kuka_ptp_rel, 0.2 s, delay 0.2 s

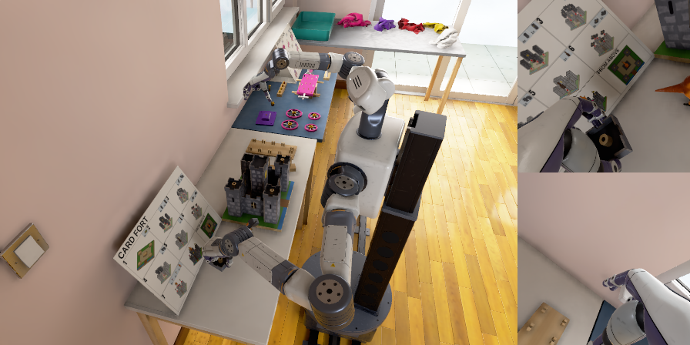R joints 117 60 -105 93 90 -63 22, 617 -316 272, 0 0 -100, 98 22 0, 96, tips 15 -13 123, 24 104 125, 6 106 125, -10 40 66, -21 39 60. L joints 97 107 -110 127 69 -44 18, 394 430 73, 1 0 -100, -99 14 -1, 54, tips 15 -12 124, 23 -82 126, 6 -82 125, -10 -42 56, -22 -41 51. Torso joints 559. Base. Camera -45 977 1060, 35 -67 -65, -90 -44 -2

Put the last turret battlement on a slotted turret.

R: PTP_REL {A1 -0.05, A2 -0.04, A3 -0.01, A4 -0.09, A5 0.03, A6 0.03, A7 -0.05}
L: PTP_REL {A1 1.18, A2 -2.58, A3 4.36, A4 2.83, A5 -0.15, A6 -5.53, A7 6.40}
L: GRIP(39.4)
